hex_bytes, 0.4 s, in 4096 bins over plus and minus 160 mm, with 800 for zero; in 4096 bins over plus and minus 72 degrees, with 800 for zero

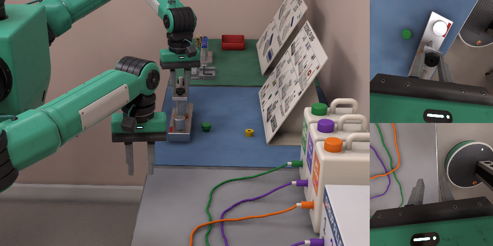R -96 604 1148, 0 100 1, -100 0 -5, 31. L -17 624 1681, 0 100 0, -98 0 -18, 27. Base. Camera 760, 0 40 92, 100 0 0

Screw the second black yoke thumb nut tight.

800800800800800800B888008008007FE800B6ADC4800800800
